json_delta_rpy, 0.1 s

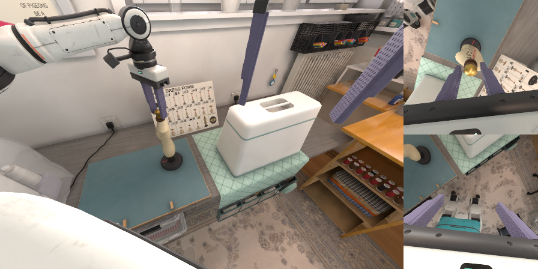R 370 -36 516, 0 0 -100, 0 -100 0, 128. L 483 326 336, 0 0 -100, 28 96 0, 46. Base. Camera 146 29 632, 67 25 -70, 35 -94 0

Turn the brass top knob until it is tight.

{"left": {"position": {"x": 0.2, "y": 0.0, "z": 6.0}}}
